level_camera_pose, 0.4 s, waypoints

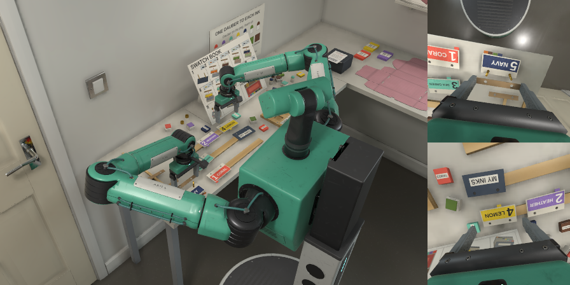R 59 1188 1474, 1 100 -1, -74 0 -67, 105. L -110 1187 1067, 1 100 0, -69 0 -72, 99. Base. Camera 2055, 0 68 74, 100 0 0
R515797619501600499426500433105 L472797517501600500431500428099 B500500500

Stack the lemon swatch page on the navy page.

L475797515501600500431500428096
